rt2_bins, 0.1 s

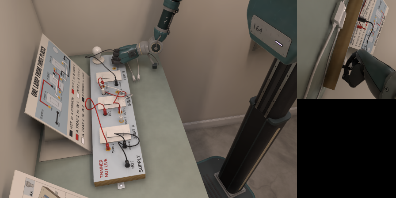R 374 -578 50, 50 -77 -40, 85 52 7, 0, tips 17 36 106, 18 56 109, 6 45 62, -10 43 56, -22 42 51. Base. Camera 609 395 787, -28 -63 -72, -92 39 1

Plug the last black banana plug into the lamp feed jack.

0 128 128 128 128 128 128 254 128 125 130 127 131 130 128 128 128 128 128 128 128 128 128 128 128 128
